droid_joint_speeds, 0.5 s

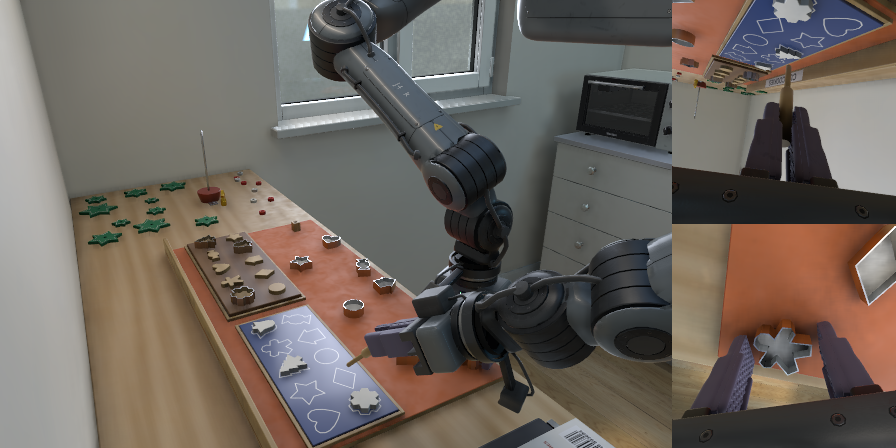R joints 67 0 -122 91 -58 -23 -23, 281 23 26, 0 0 -100, 40 -92 0, 56. L joints 66 44 -122 98 12 5 60, 458 60 132, 32 -81 -49, 93 36 1, 11. Torso joints 768. Base. Camera 744 485 499, -44 -81 -39, -88 48 -3

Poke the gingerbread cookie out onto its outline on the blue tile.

[0.00, 0.00, 0.00, 0.00, 0.00, 0.00, 0.00, 0.64, 0.00, 0.00, 0.00, 0.00, 0.00, 0.00, 0.00, 1.00, 0.000, 0.000, 0.000, 0.000]
